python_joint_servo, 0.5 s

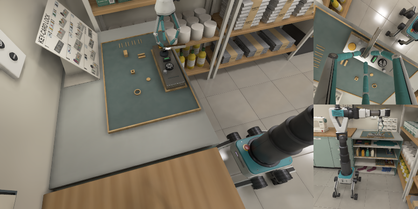R joints 93 76 -96 78 -89 86 92, 504 -525 983, -1 0 -100, 0 100 0, 37, tips 0 -25 199, 22 13 199, -22 12 199. Torso joints 412. Base. Camera 673 123 1466, -7 -53 -84, -97 24 -7
arm.servo_j([1.618, 1.318, -1.679, 1.358, -1.548, 1.505, 1.607])
arm.gripper.move(0.037)
arm.move_thumb(0.000, -0.025, 0.199)
arm.move_index(0.022, 0.013, 0.199)
arm.move_middle(-0.022, 0.012, 0.199)
torso.move(0.412)
base.move(0.000, 0.000, 0.000)

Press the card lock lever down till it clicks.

arm.servo_j([1.618, 1.302, -1.680, 1.331, -1.548, 1.502, 1.595])
